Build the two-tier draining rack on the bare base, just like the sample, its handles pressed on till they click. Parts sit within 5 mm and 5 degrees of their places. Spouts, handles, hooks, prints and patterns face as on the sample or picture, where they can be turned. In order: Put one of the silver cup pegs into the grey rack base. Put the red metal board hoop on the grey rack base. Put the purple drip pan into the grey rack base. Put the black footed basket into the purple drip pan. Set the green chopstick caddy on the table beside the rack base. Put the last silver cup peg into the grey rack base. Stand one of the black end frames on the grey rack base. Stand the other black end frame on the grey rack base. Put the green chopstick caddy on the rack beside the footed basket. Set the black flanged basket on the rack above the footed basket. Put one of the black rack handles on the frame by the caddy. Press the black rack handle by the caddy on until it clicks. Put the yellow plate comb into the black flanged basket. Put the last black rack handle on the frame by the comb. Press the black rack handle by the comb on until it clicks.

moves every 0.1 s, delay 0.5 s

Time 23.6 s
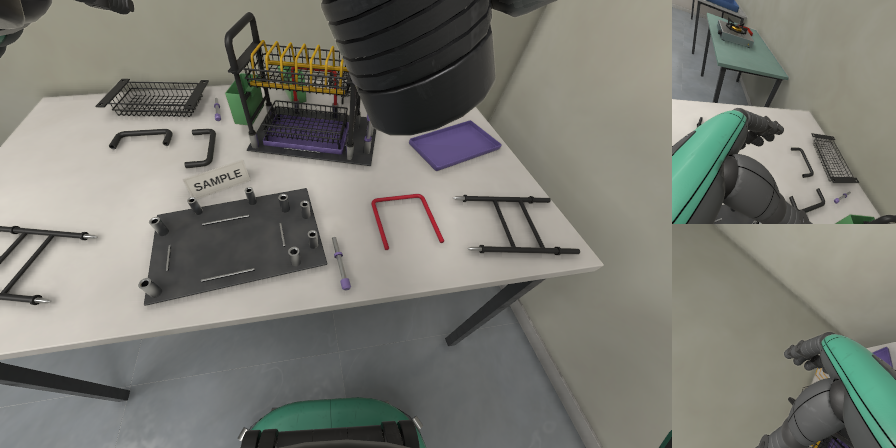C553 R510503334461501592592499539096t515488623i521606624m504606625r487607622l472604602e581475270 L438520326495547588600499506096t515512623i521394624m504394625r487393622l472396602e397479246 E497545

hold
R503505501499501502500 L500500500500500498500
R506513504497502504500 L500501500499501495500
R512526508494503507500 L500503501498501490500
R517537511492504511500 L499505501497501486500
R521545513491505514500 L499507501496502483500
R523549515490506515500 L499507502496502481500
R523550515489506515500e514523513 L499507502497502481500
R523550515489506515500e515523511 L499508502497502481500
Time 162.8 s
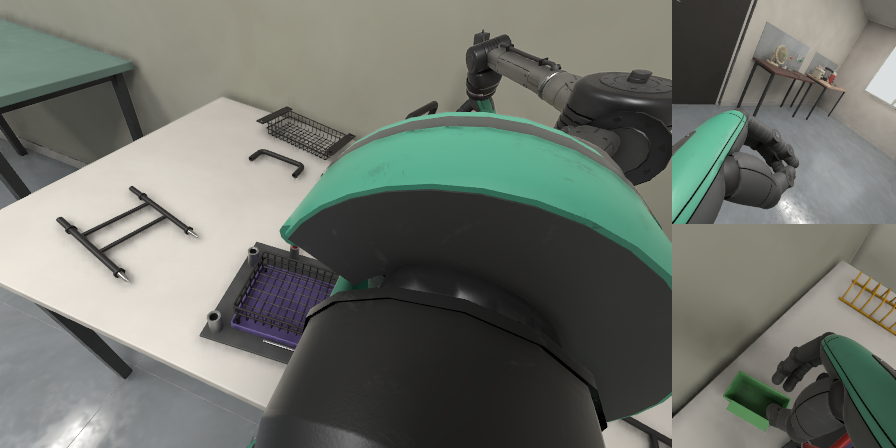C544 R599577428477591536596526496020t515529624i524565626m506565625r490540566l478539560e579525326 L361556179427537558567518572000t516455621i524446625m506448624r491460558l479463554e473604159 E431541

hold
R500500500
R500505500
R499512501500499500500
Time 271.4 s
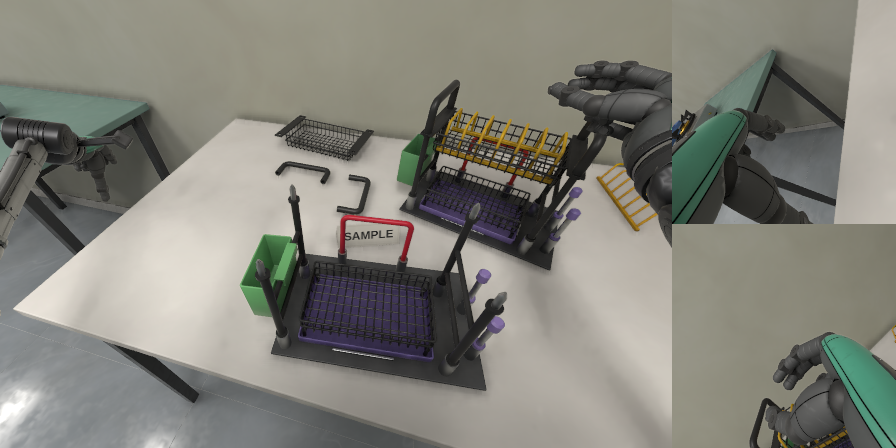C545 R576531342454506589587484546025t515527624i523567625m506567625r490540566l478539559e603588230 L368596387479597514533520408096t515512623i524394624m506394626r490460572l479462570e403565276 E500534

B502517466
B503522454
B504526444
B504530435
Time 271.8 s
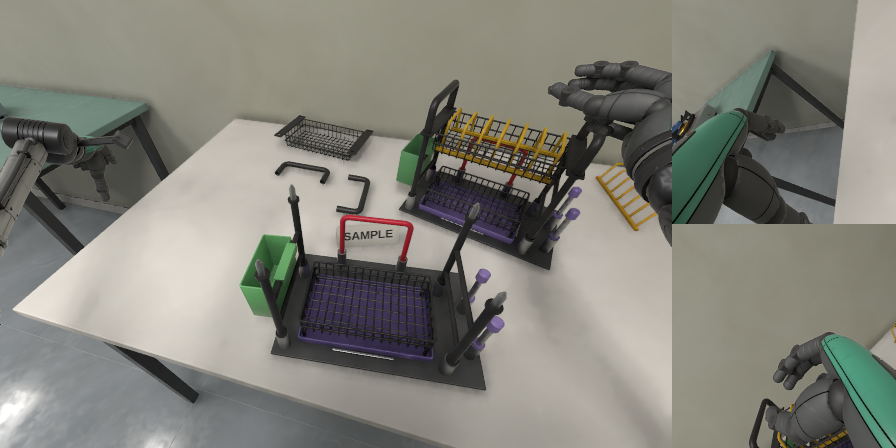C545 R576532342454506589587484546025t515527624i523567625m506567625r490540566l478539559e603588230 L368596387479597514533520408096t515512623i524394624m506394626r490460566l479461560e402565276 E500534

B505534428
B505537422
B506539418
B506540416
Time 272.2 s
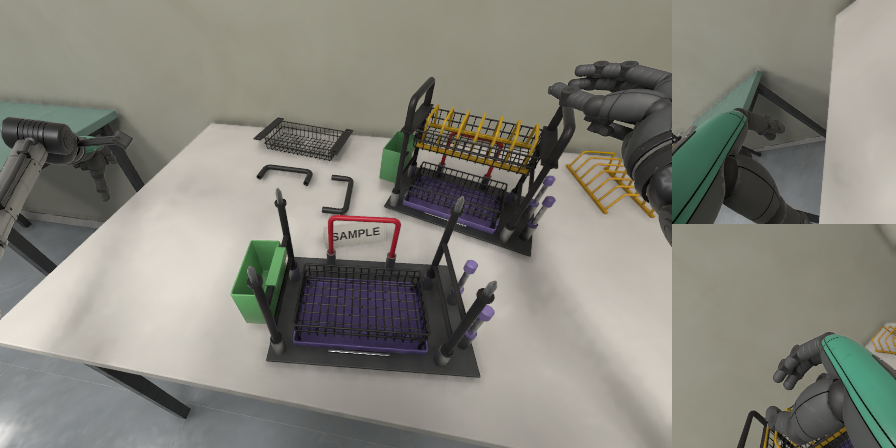C545 R576531342454506589587484546025t515527624i523567625m506567625r490540566l478539559e604588232 L368596387479597514533520408096t515512623i524394624m506394626r490460566l479461560e403565274 E500534

B507540416
B507539417
B506537421
B505534426
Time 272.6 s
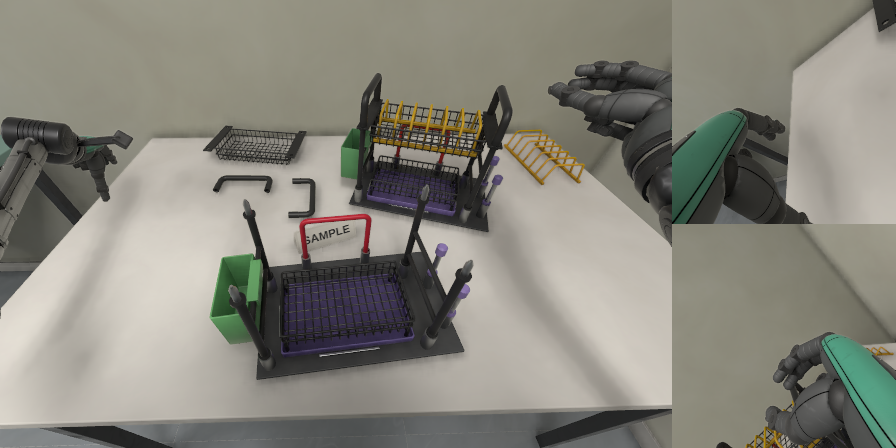C545 R576531342454506589587484546025t515527624i523567625m506567625r490540566l478539559e603588230 L368596387479597514533520408096t515512623i524394624m506394626r490460566l479461560e403565276 E500534

B505531433
B504528441
B503523451
B502518462
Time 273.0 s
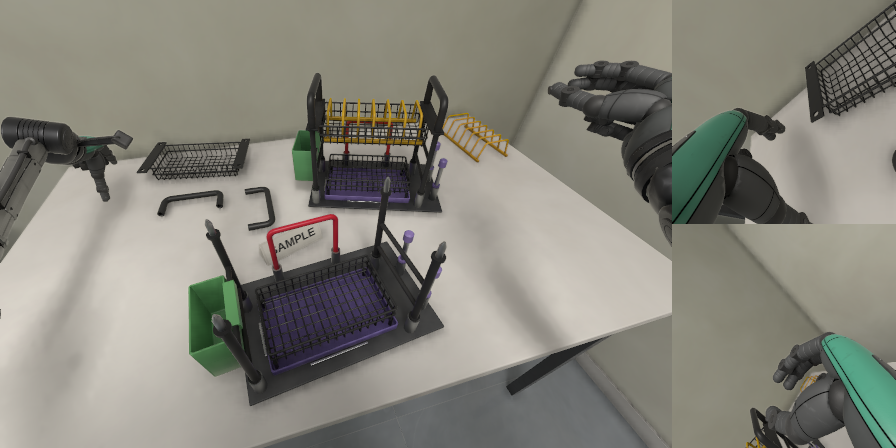C545 R576531342454506589587484546025t515527624i523567625m506567625r490540566l478539559e603588230 L368596387479597514533520408096t515512623i524394624m506394626r490460566l479461560e403565276 E500534

B501512474
B500507487
hold
hold
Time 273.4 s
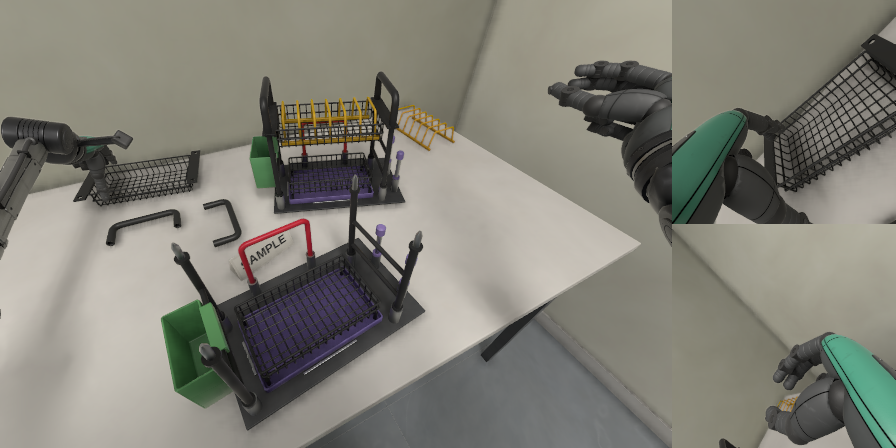C545 R576531342454506589587484546025t515527624i523567625m506567625r490540566l478539559e603588230 L368596387479597514533520408096t515512623i524394624m506394626r490460566l479461560e403565276 E500534

hold
hold
hold
L497500497t500492501i500503501m500503500
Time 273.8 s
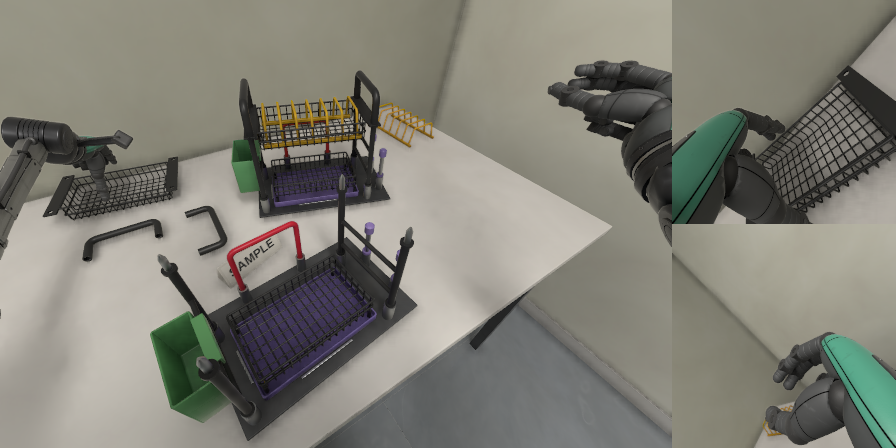C545 R576531342454506589587484546025t515527624i523567625m506567625r490540566l478539559e603588230 L368596387479597514533520408096t515512623i524394624m506394626r490460566l479461560e403565276 E500534

L495500495501499499500t500487501i500509501m500509500
L495499496t500485501i500511501m500512500
L498499498t500487500i500512500m500511500
Lt500487500i500511500m500512500
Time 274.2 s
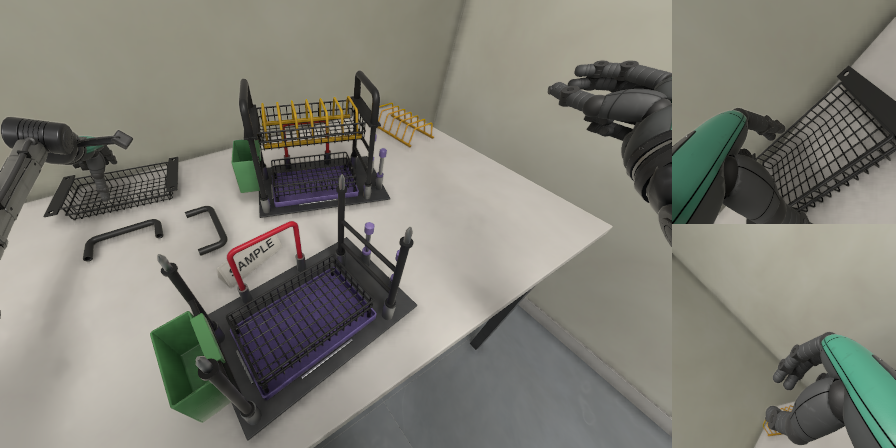C545 R576531342454506589587484546025t515527624i523567625m506567625r490540566l478539559e603588230 L368596387479597514533520408096t515512623i524394624m506394626r490460566l479461560e403565276 E500534

Lt500486500i500511500m500512500
Lt500484500i500511500m500512500
Lt500487500i500511500m500512500
Lt500491500i500512500m500512500
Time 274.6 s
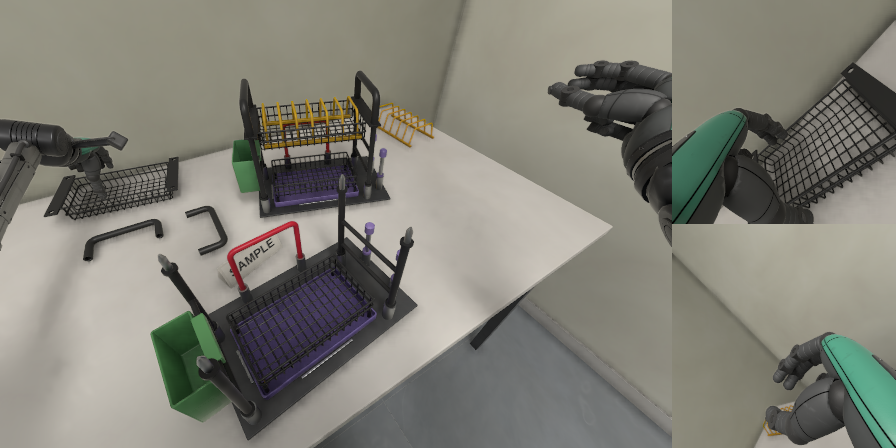C545 R576531342454506589587484546025t515527624i523567625m506567625r490540566l478539559e603588230 L367596386480597514534521408076t515496624i524406626m506405625r490460566l479461560e402566275 E500534

Lt500493500i500512500m500512500
Lt500498500i500508500m500511500
Lt500498500i500506500m500506500
Li500502499m500501499
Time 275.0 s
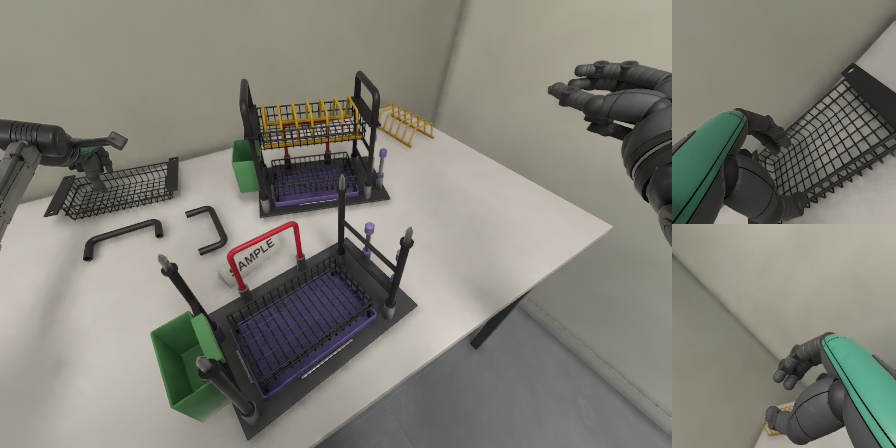C545 R576531342454506589587484546025t515527624i523567625m506567625r490540566l478539559e603588230 L367596386479597514534521408048t515481624i524419626m506418626r490460566l479461560e402566274 E500534

L500501500i500503500m500501500
L500508500t500497499i500503499m500503499
L500516499t501490497i499506499m500507498r500500498l500499498
L499522499t500497500i500501500m500501500r501500500l500500499
